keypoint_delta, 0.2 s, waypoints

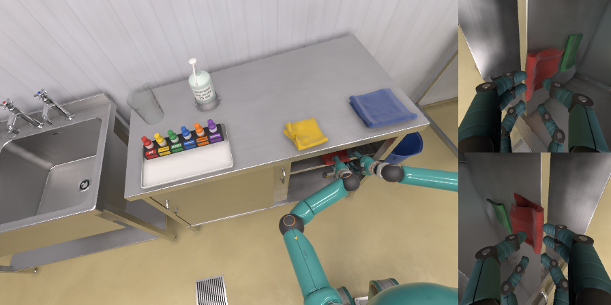R 421 1063 527, -31 70 64, 13 70 -70, 25, tips 0 -22 145, 12 21 146, -12 21 147. L 347 1061 516, 7 70 71, -13 -70 70, 25, tips 0 21 146, 12 -21 147, -12 -21 147. Base. Camera 1665, -15 85 51, 98 18 0

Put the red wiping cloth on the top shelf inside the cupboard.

R499487504501506493501499499t500500500i500500500m500500500 L500487503501506495500499500t500500500i500500500m500500500 B500500500
